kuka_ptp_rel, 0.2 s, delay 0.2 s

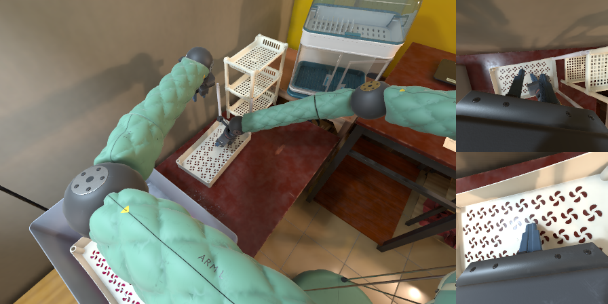R joints 66 6 -107 47 80 -28 23, 979 103 18, 40 36 -84, 48 -86 -14, 0. L joints 81 30 -91 75 -112 67 -128, 1011 149 334, 37 -2 -93, 3 -100 3, 30. Torso joints 825. Base. Camera 350 377 904, 51 -27 -82, -51 -86 -3

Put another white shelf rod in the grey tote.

R: PTP_REL {A1 0.02, A2 -0.01, A3 -0.03, A4 0.03, A5 -0.06, A6 -0.01, A7 0.09}
L: PTP_REL {A1 -0.04, A2 -4.88, A3 -0.38, A4 -5.45, A5 -1.41, A6 -1.96, A7 -1.48}
